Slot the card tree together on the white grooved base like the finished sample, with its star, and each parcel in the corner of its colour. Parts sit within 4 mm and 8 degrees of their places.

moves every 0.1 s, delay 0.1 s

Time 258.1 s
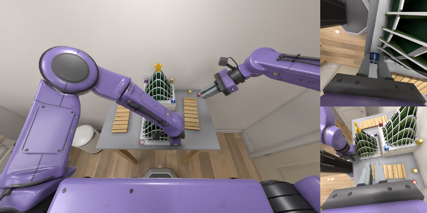C555 R552591336436576501501500600013e620529261 L523647299514599499501501600024e454535303 E500554

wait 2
R503506506502493498527 L500485500
R506512513505486496500 L500469500
R508518519507481495500 L500450500
R508519521508480494500 L499440501
R509519521508479494500e488509529 L498434501500499499500e469475485
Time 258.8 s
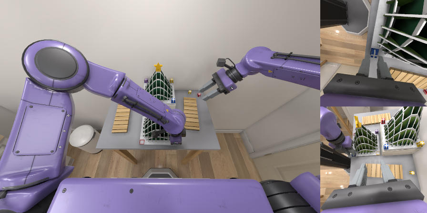C555 R554596340439579495485494599040e617530269 L523635299514599499501501600024e448528300 E500554

R510519520508479494500 L496433501499496499500e467477484
R510519520507479494500 L491439504498490497500e464480483
R510520521508480494500 L487447507497484496500e464481481
R510519522508479494500 L483459509497480495500e465485482
R509519521508479494500 L482469509497478494500
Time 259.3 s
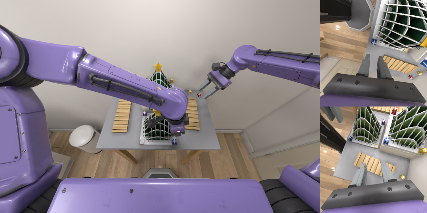C555 R558604350450585487454486588040e611535282 L520608300518598500488502599024e433519292 E500554

R510519521508479494500 L482478510496478494500
R510520521508480494500 L482484510496478494500
R511519522508480494500 L482488510496478494500
R511519522508480494500 L482490510497478494500
R511519522508479494500 L482492510497477494500
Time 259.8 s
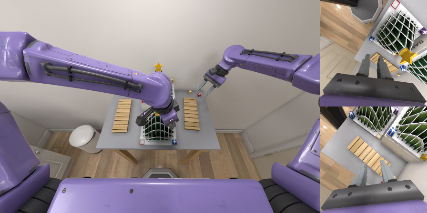C555 R563613359463591483427483567040e604540292 L512600305527596502456510589024e420515285 E500554

R510519522508479494500 L482493510497478494500
R510519522508479494500 L482495510497478494500e480498485
R510518523508479494500 L482496510496478494500
R510518523508479494500 L481497510496478495500
R510519523508480494500 L481497511496478495500
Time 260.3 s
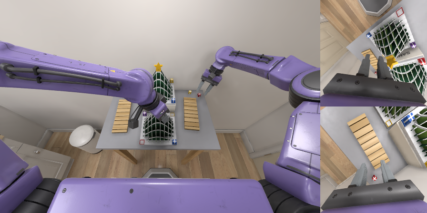C555 R568621369476596484409484538040e597546300 L505597309534594508430520569024e412514278 E500554

R510519523508480494500 L481498511496478494500
R511519523508480494500 L482498510496478494500
R511518523508479494500 L481498510495478494500
R510518524508479494500 L481498510495479495500
R510518524509479494500 L480498510494479495500e487502487
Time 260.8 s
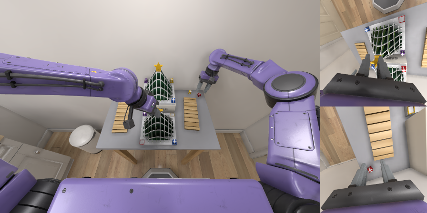C555 R573629379489599489401490506040e590554305 L496596314539591514414530541024e406513271 E500554

R510518524509480494500 L481498510494479495500
R509517522508481495500 L480498510493479495500e486505490
R508514519506483495500 L480498510492479495500e483509494
R505509513504489497500 L480499510491479495500e478516498
R502504507503495498500 L480499510491479495500e478517498
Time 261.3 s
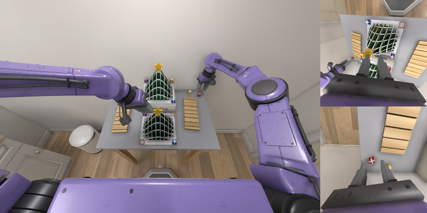C555 R577637388499600498403499476040e584562308 L488595319541590517409540508024e398516267 E500554

R500501502 L480499510490480495500e479518499
L480498509489480495500e482515497
L481498508489480495500e484515497
L481499508488481495500e484516497
L481499509488481495500e486515497
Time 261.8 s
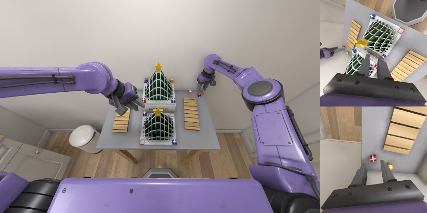C555 R577637389500600500404500474040e584562308 L479595323543589516415545473024e390523266 E500554

L481499509487482495500e489511497
L481498509487482495500e492507496
L481498508486482495500e493506496
L482498508486482495500
L482498508486483494500
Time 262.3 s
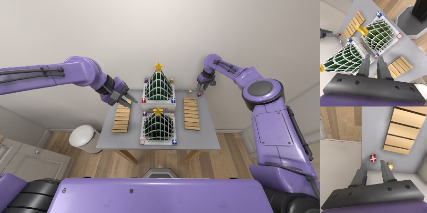C555 R577637389500600500404500474040e584562308 L472594326545588511429544445024e387527264 E500554

L482498508486483494500
L481499508486483494500
L481498508486483494500
L482498508486483494500
L482497509485483494500
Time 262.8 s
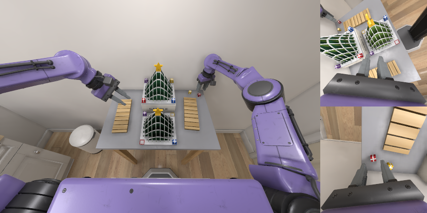C555 R577637389500600500404500474040e584562308 L463593330552585504453533418024e384530262 E500554

L482498509485483494500
L482498509485483494500
L482498508486483494500e496506499
L482498508486483494500e496506499
L483498508486484494500e496506499
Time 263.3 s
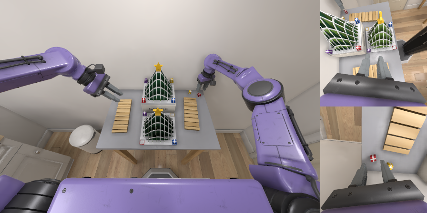C555 R577637389500600500404500474040e584562308 L455592334559581500479516404024e382532262 E500554

L484499508487485495500e498504500
L487498507489487496500
L491499505493491497500
L496499502
hold
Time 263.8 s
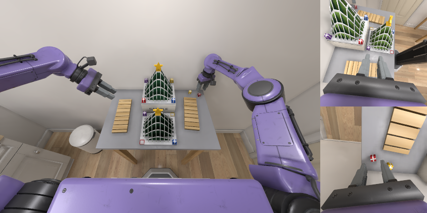C555 R577637389500600500404500474040e584561308 L449591337565576499499500400024e381533262 E500554

hold
R500511500
R500521500
R500528500
R500527500
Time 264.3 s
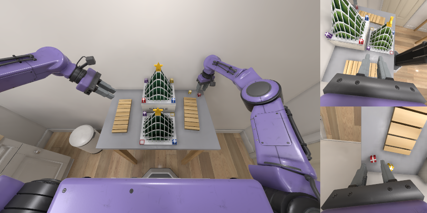C555 R577641389500600500404500474040e583565309 L449591337565576499499500400024e381533262 E500554

R501522500
R500518500
R500510500
hold
hold
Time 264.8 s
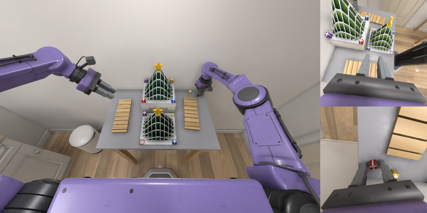C555 R577650389500600500404500474040e582569309 L449591337565576499499500400024e381533262 E500554

hold
hold
R500500500500500500475
hold
R500500500
R500500500500500500496
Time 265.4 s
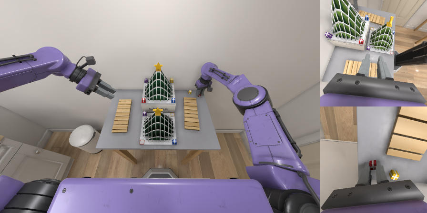C555 R577650389500600500404500474018e582569309 L449591337565576499499500400024e381533262 E500554

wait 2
R500487500
R499474499e509484498
R495456495500498500500e516469494
R487447488499495500500
R478445478499492499500
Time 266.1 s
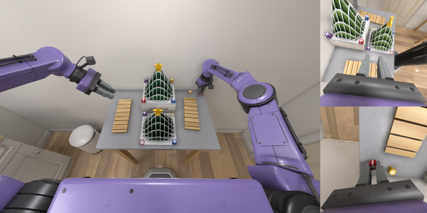C555 R576640389500600500404500473018e586560307 L449591337565576499499500400024e381533262 E500554

R468451470498489499500
R460461463498486498500
R456469459498484499500
R454473457498482498500e506469485
R454475456497482499500
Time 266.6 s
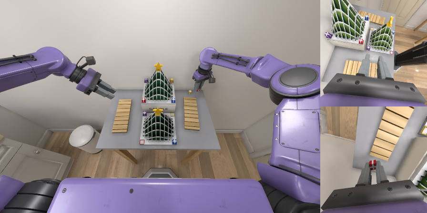C555 R561621375503600500411502455018e591541300 L449591337565576499499500400024e381533262 E500554

R453474457497482498500
R453475457497483498500
R452475457498483498500
R452475456498483499500e490479491
R453475456498482499500e488481492
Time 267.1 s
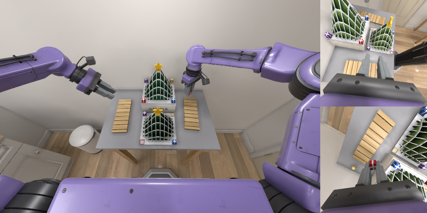C555 R540610357506600498426503433018e588530295 L449591337565576499499500400024e381533262 E500554

R453475456497482499500e485483494
R453475457498482498500e480482494
R452474457498483498500e478483494
R452474457498483498500
R453474458498483498500
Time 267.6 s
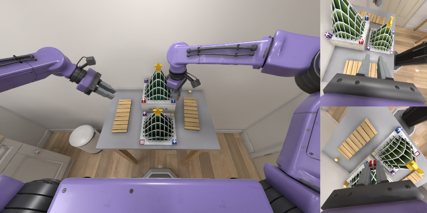C555 R522600340509600498444503417018e582524293 L449591337565576499499500400024e381533262 E500554

R454475457498483498500
R454475458498483499500
R453476458498482499500e470489493
R453478458498482499500e468492494
R452485456498482498500e464495495
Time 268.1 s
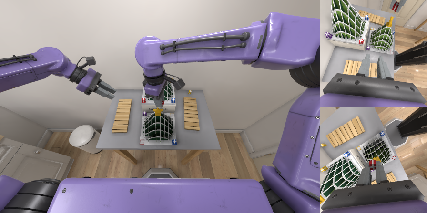C555 R499588320512599498470502405018e567516289 L449591337565576499499500400024e381533262 E500554

R452495456498483498500e461498496
R456513460498484499500
R462531466498486499500
R473549476499490500500
R482560484499493500500e475522514
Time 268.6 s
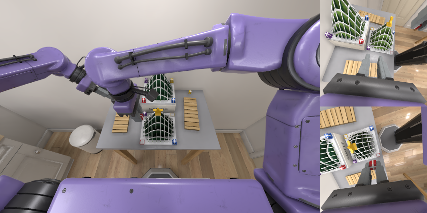C555 R480591302516599499494500400018e550518289 L449591337565576499499500400024e382533262 E500554

R492566492e481525517
R497569497e484528518
R500569500e485528516
R501569501e484529515
R501566501e483530513
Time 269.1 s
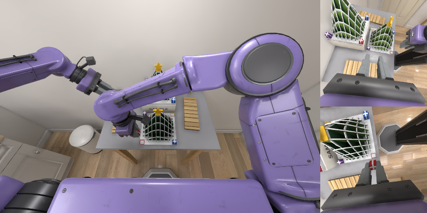C555 R476617299516599499499499400018e543528295 L449591337565576499499500400024e381533262 E500554

R501562501e484530512
R501550501e490530512
R501536501e496527512
R501520500e501517508
Re501509504
